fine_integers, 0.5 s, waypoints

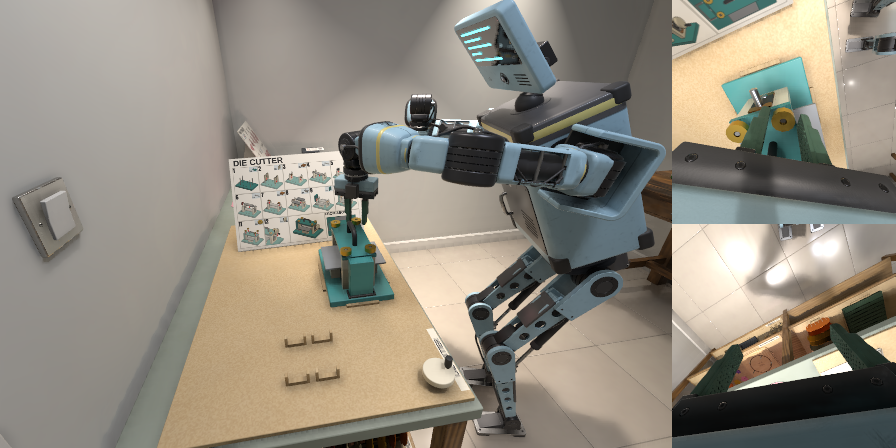R 383 -202 1042, 0 0 -100, 0 100 0, 110. L 586 185 982, 0 0 -100, -96 27 1, 35. Base. Camera 539 996 1359, 12 -89 -43, -99 -12 -3
38270,-20203,104173,4,31409,35,11000,58601,18509,98216,18981,-25024,-105,3496,0,0,0

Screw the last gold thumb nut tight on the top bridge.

38229,-20214,104027,-7,31412,7,11000,58603,18545,98149,26772,-16497,-28,1396,-14,-51,6
